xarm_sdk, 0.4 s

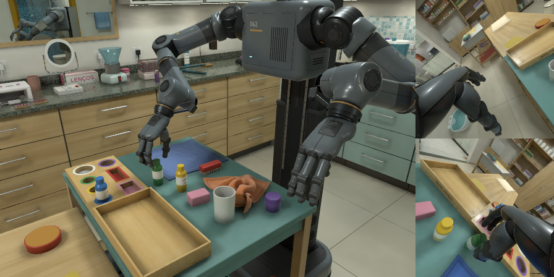R 551 -65 98, 1 -1 -100, 97 24 1, 53, tips 17 12 124, 27 81 124, 6 82 124, -13 40 66. L 459 436 204, 1 -1 -100, -99 -12 0, 96, tips 17 13 122, 29 -106 123, 6 -107 125, -18 -107 121. Base. Camera 969 755 544, -56 -73 -39, -79 61 -2
right.set_servo_cartesian([551.3, -64.9, 98.0, 179.7, 0.6, 103.9])
right.set_gripper_position(471)
right.move_thumb(17.3, 11.6, 123.6)
right.move_index(26.6, 80.6, 124.4)
right.move_middle(5.6, 82.0, 124.2)
right.move_ring(-13.1, 40.3, 66.4)
left.set_servo_cartesian([458.9, 436.1, 203.6, -179.8, -0.6, -83.0])
left.set_gripper_position(850)
left.move_thumb(17.0, 12.7, 122.0)
left.move_index(29.1, -106.0, 123.5)
left.move_middle(5.6, -106.9, 124.6)
left.move_ring(-18.0, -107.0, 121.0)
base.move(0.0, 0.0, 0.0)

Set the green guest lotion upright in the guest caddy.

right.set_servo_cartesian([552.1, -65.1, 59.8, 179.6, 0.4, 103.8])
right.set_gripper_position(357)
right.move_thumb(16.3, 17.1, 123.6)
right.move_index(26.5, 73.8, 124.4)
right.move_middle(5.6, 74.5, 124.2)
right.move_ring(-13.2, 40.3, 66.5)
left.set_servo_cartesian([458.8, 435.8, 203.8, -179.8, -0.6, -83.0])
